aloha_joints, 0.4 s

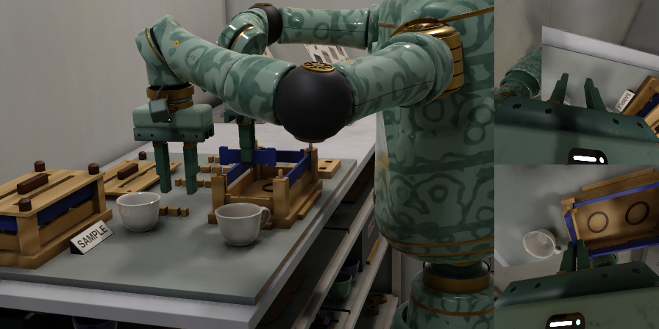R joints 104 6 -92 102 -119 106 72, 390 46 152, 0 0 -100, -17 -99 0, 5. L joints 94 67 -75 111 136 -125 -12, 451 337 180, -1 -1 -100, 98 -18 -1, 32. Torso joints 285. Base. Camera 165 1401 500, 16 -95 -26, -99 -15 -5
[1.639, 1.162, -1.304, 1.938, 2.375, -2.176, -0.210, 0.29, 1.823, 0.097, -1.603, 1.777, -2.080, 1.856, 1.257, 0.04, 0.285, 0.000, 0.000, 0.000]

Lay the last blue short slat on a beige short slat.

[1.639, 1.161, -1.304, 1.938, 2.375, -2.176, -0.211, 0.29, 1.781, 0.095, -1.637, 1.788, -2.120, 1.819, 1.288, 0.00, 0.285, 0.000, 0.000, 0.000]
